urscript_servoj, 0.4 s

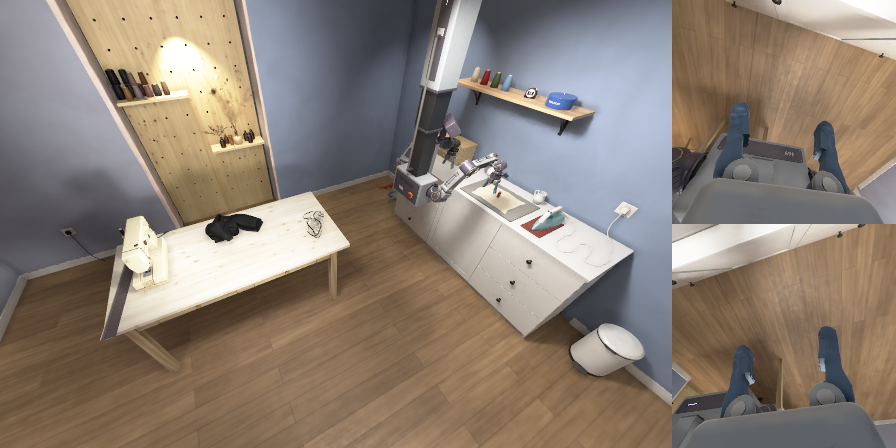R joints 164 15 3 77 78 -74 -79, 355 -365 263, 0 0 -100, 0 -100 0, 72. L joints 168 -9 50 80 43 -84 8, 311 -5 282, 0 0 -100, 0 -100 0, 72. Torso joints 399. Base. Camera -1299 -1215 1303, 34 66 -68, 89 -45 0
servoj([2.8587, 0.2669, 0.0487, 1.3504, 1.3570, -1.2948, -1.3771]) # right
rq_move(0) # right
servoj([2.9245, -0.1484, 0.8773, 1.3982, 0.7470, -1.4626, 0.1401]) # left
rq_move(0) # left
set_torso([0.399])
set_base([0.000, 0.000, 0.0000])

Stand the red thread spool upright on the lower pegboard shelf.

servoj([2.8446, 0.2560, 0.0388, 1.3288, 1.3500, -1.3085, -1.3820]) # right
servoj([2.9212, -0.1578, 0.8629, 1.3821, 0.7403, -1.4685, 0.1339]) # left
set_base([0.011, 0.000, 0.0000])
